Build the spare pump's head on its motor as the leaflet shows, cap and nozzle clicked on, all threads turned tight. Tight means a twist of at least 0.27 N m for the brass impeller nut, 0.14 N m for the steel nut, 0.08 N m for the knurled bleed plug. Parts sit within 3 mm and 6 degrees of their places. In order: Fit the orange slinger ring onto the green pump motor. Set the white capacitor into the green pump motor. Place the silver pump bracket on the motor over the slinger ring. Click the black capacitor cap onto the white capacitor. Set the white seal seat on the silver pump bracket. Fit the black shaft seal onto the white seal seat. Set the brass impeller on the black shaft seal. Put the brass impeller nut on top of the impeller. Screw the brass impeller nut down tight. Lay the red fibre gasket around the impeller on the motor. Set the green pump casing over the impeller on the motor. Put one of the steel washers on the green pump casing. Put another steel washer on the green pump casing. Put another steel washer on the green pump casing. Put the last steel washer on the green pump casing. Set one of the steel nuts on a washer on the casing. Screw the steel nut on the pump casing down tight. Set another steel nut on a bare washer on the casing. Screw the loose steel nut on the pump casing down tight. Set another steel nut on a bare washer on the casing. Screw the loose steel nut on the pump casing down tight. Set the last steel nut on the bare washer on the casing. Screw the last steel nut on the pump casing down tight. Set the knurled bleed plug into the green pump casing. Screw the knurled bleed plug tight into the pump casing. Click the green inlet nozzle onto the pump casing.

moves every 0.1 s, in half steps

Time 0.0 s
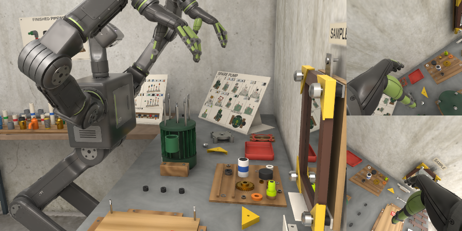C514 R502514458500600500598500478096t515488623i521606624m504606625r487607622l472604602e429512427 L530509541500600501402500521096t515512623i521394624m504394625r487393622l472396602e495493616

R500498502 L500498502
R500492502 L500494502
R498480502e500482500 L498480502e500482500
R498462504e500464500 L498462504e500464502
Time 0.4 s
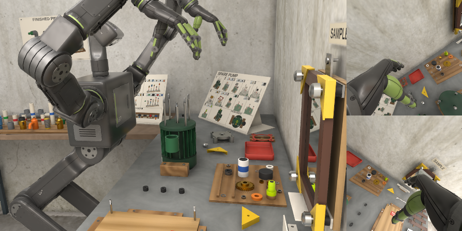C514 R502512458500600500598500478096t515488623i521606624m504606625r487607622l472604602e429510428 L530506541500600501402500521096t515512623i521394624m504394625r487393622l472396602e495492615

R498448504e500452502 L498450504e498454500
R500448504e502454504 L500450504e498456498
R500454502e502458502 L500454502e500458498
R500458502e500458500 L500456502e500458500
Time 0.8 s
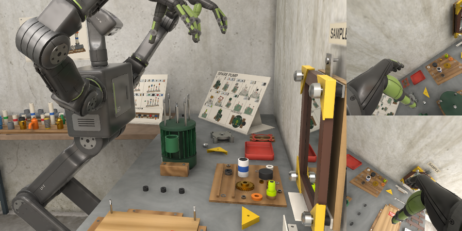C514 R502501458500600500598500478096t515488623i521606624m504606625r487607622l472604602e429500428 L530496541500600501402500521096t515512623i521394624m504394625r487393622l472396602e495482615

R498466502e498464496 L498466502e502462504
R498480504e498476496 L498482504e502474506
hold
hold
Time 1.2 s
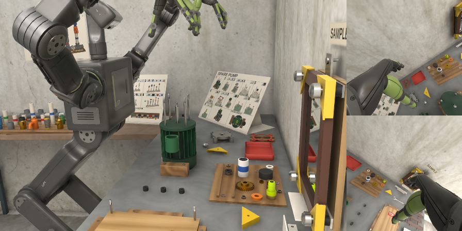C514 R502498458500600500598500478096t515488623i521606624m504606625r487607622l472604602e429495427 L530493541500600501402500521096t515512623i521394624m504394625r487393622l472396602e495477616

hold
L498496502
hold
B499503491
B496509475
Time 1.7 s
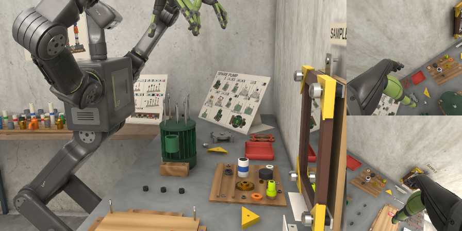C514 R501498458500600500597500478096t515488623i521606624m504606625r487607622l472604602e428495428 L530493541500600501402500522096t515512623i521394624m504394625r487393622l472396602e495477615

B493515460
B492517454
B494515460
B496509476
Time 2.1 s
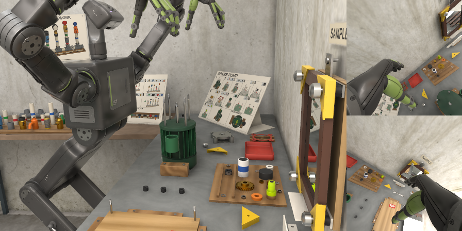C514 R487497457500600500594500466096t515488623i521606624m504606625r487607622l472604602e412495436 L527492536500600501406500534096t515512623i521394624m504394625r487393622l472396602e502477614

hold
hold
hold
hold
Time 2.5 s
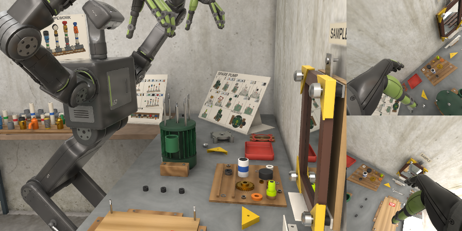C514 R487498456500600500594500465096t515488623i521606624m504606625r487607622l472604602e410495436 L527493534500600501406500535096t515512623i521394624m504394625r487393622l472396602e502477613

hold
hold
R498498506500500500500
R500500504504500500500
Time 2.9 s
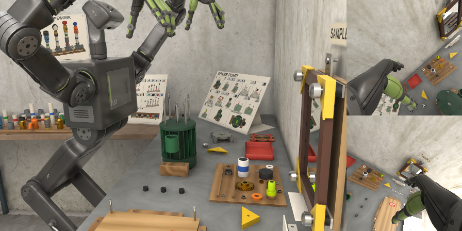C514 R487498457500600500594500465096t515488623i521606624m504606625r487607622l472604602e410495436 L527493535500600501406500535096t515512623i521394624m504394625r487393622l472396602e502477613

R503504510510500499500
R505506518516500499500
R507510526522500499500
R508510534528502498500
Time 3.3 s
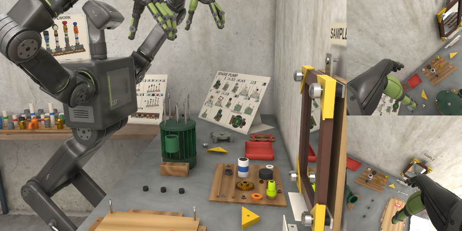C514 R488499459500600509594503465096t515488623i521606624m504606625r487607622l472604602e411497435 L527493534500600501406500535096t515512623i521394624m504394625r487393622l472396602e502477613

R508510540536502500500
R509510546544504500500
R507506550550506501500
R503502554556506505500
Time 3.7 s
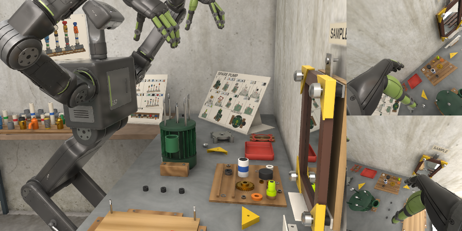C514 R490502470502591542592515465096t515488623i521606624m504606625r487607622l472604602e411501433 L527493534500600501406500535096t515512623i521394624m504394625r487393622l472396602e502477613

R501496556565508508500
R499488556571510512500
R497476554577512518500
R495466548581514524500
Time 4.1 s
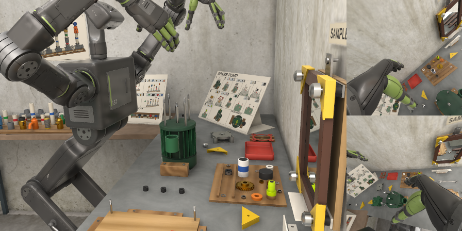C514 R490500482500564577589536471096t515488623i521606624m504606625r487607622l472604602e411508430 L527493534500600501406500535096t515512623i521394624m504394625r487393622l472396602e502477613

R494456540588514531500
R496446528594514539500
R497438512597514545500
R500432494601514553500
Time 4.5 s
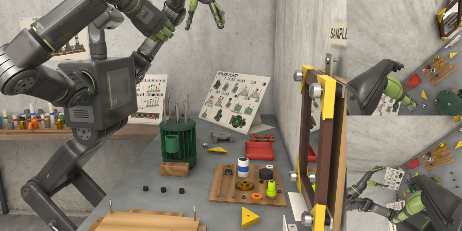C514 R490485489504492600570571503096t515488623i521606624m504606625r487607622l472604602e409515427 L527493534500600501406500535096t515512623i521394624m504394625r487393622l472396602e502477613

R503432476601510559500
R508434456604506564500
R512440435608500570500
R518452419612494574500
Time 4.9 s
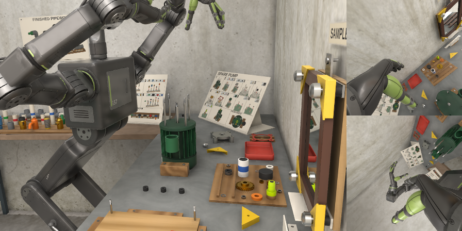C514 R492471481524436573542575552096t515488623i521606624m504606625r487607622l472604602e404523426 L527493534500600501406500535096t515512623i521394624m504394625r487393622l472396602e502477613

R523464405614490576500
R526476396614486574500
R530482394616484570500
R535484402612486562500e486522499
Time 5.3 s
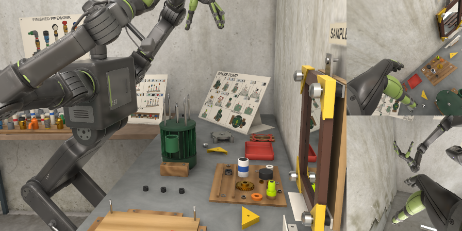C514 R500463453567426503505508600096t515488623i521606624m504606625r487607622l472604602e399530425 L527493534500600501406500535096t515512623i521394624m504394625r487393622l472396602e502477613

R536480424599492553500e498514498
R533480448581496544500
R530484468568498538500
R527492482560498539500
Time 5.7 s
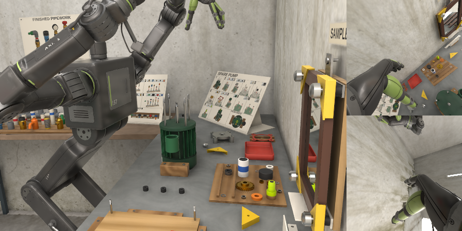C514 R507462439586458471507453588096t515488623i521606624m504606625r487607622l472604602e400530425 L527493534500600501406500535096t515512623i521394624m504394625r487393622l472396602e502477613

R524506491556498541500
R518518497554496541500e516498497
R516536503554496543500e520504497
R514554507551494549500
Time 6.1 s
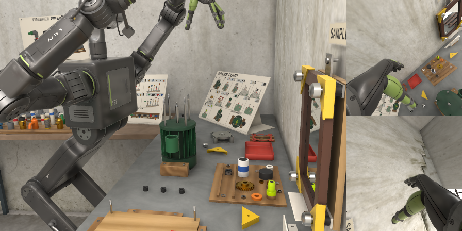C514 R513469436593507464528423557096t515488623i521606624m504606625r487607622l472604602e403529425 L527493535500600501406500535096t515512623i521394624m504394625r487393622l472396602e502477613

R509566510549494551500
R503580514545494554500
R495590518543494556500
R485592523539492556500
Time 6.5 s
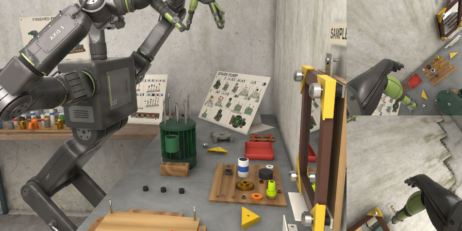C514 R513488439583552479556423531096t515488623i521606624m504606625r487607622l472604602e404529425 L527493534500600501406500535096t515512623i521394624m504394625r487393622l472396602e502477613

R477588527535492556500
R470582532531492554500
R462572534527490551500
R458562534523490547500
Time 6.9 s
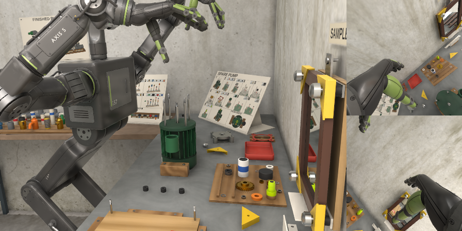C514 R506508447556583500581445519096t515488623i521606624m504606625r487607622l472604602e404529425 L527493534500600501406500535096t515512623i521394624m504394625r487393622l472396602e502477613

R454554533518490545500
R454546531516490539500
R457536528514492535500
R459530526510492532500
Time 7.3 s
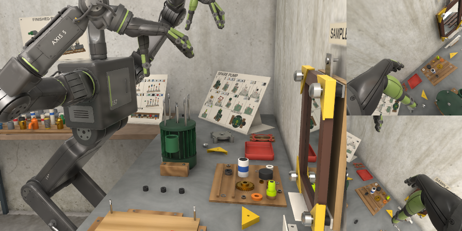C514 R495519453529594515593468519096t515488623i521606624m504606625r487607622l472604602e403529425 L527493534500600501406500535096t515512623i521394624m504394625r487393622l472396602e502477613

R463522522508492528500
R469516518507494522500
R475512513505494516500
R481508511505496512500
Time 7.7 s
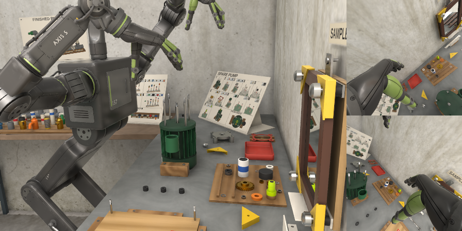C514 R487523457512597521596483522096t515488623i521606624m504606625r487607622l472604602e403529425 L527493535500600501406500535096t515512623i521394624m504394625r487393622l472396602e502477613

R488504507502498508500
R494500504
hold
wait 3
R500496504
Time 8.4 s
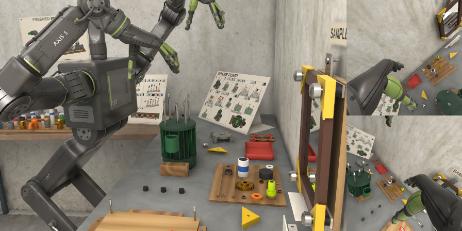C514 R486524458509597523596486523096t515488623i521606624m504606625r487607622l472604602e403529425 L527493534500600501406500535096t515512623i521394624m504394625r487393622l472396602e502477613

hold
R498496504
hold
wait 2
Rm500497500
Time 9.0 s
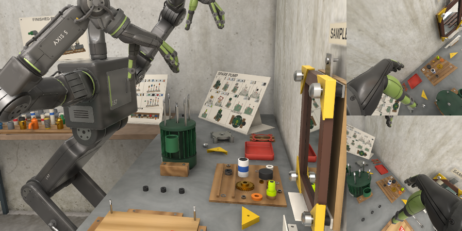C514 R486524458509597523596486523096t515488623i521606624m504606625r487607622l472604602e404529425 L527493534500600501406500535096t515512623i521394624m504394625r487393622l472396602e502477613

Ri498500500m500480498r500487501l500497502
Ri496500500m500453483r500460494l502476507
Ri495500500m502443459r502439468l506444494
Ri496500500m502459454r503448451l507438465
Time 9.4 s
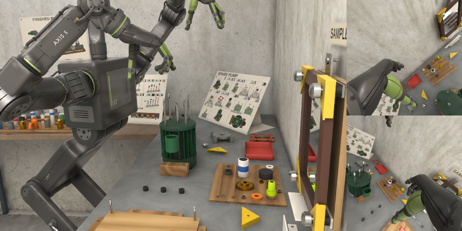C514 R486524458509597523596486523076t515488623i517605624m505551598r488554605l475563606e404529425 L527493534500600501406500535096t515512623i521394624m504394625r487393622l472396602e502477613

Rm502483466r502474452l505460454
Rr501494473l502489463
Rm500500495l500500487
Rt500502501i500496501r500500497l500501494
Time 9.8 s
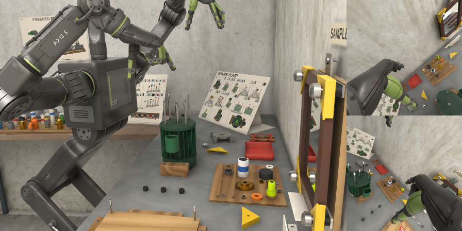C514 R485524458509597523596486523072t515488623i515605624m506544575r490540567l479538562e404529425 L527493534500600501406500535096t515512623i521394624m504394625r487393622l472396602e502477613

R508508504500502500500t500512501i500483499m500500499 L501506514498502500500
R520522503498506500500i500484498 L502516528498506500500
R540544504496514502500t500513501i500486493 L507534554496512498500
R560566505496522502500i501487484 L510552580492518498500
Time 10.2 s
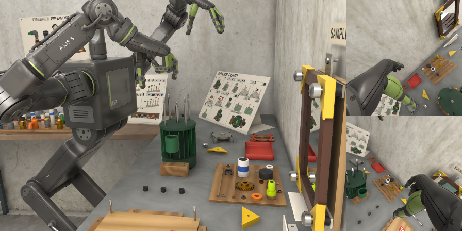C514 R492531458509597520598487516048t515502625i516586620m506544574r490540566l478539560e405530425 L528498542501600499409502541096t515512623i521394624m504394625r487393622l472396602e505480621

R574584506494530502500t500503498i501489486 L513566597488526499500
R581592508492534504500t500506493i501492490 L516570605486530501500e507592634
R582596506492538504500t500510486 L516572607486534501500e491604633
R582598504492542504500t501511483 L514574607486536501500e477618625
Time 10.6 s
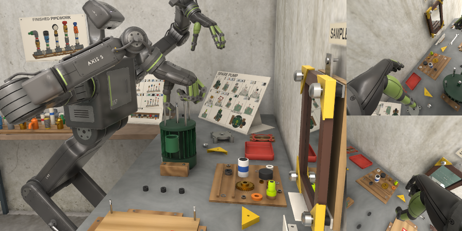C514 R509551458510599513599491491033t516511616i517575608m506544574r490540566l478539560e413531424 L532514564500599488421507561096t515512623i521394624m504394625r487393622l472396602e507500649

R584598503494544504500t501510487 L514574609486534501500e460620612
R584596503494546506500t499500502i500496499 L516572607486532501500e443612597
R584598501492546508500t499496503i500499500 L516568603488530503500
R586600501492546508500t500503498i500499500 L513566597490526503500
